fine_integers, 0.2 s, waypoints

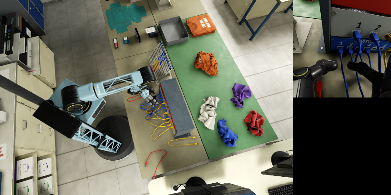R 557 -330 57, 40 -69 -60, -79 -59 14, 22, tips 0 -23 158, 30 123 158, 0 23 160, -30 125 156. Camera -26 -639 1659, 30 22 -93, 48 -88 -5
55715,-33026,5706,22108,-10164,9905,2220,0,-2256,15776,3034,12338,15825,0,2295,16041,-3034,12540,15626

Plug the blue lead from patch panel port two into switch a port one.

53840,-29623,8005,22454,-9735,9905,2113,0,-2289,15821,3034,12488,15749,0,2141,16039,-3034,12501,15671
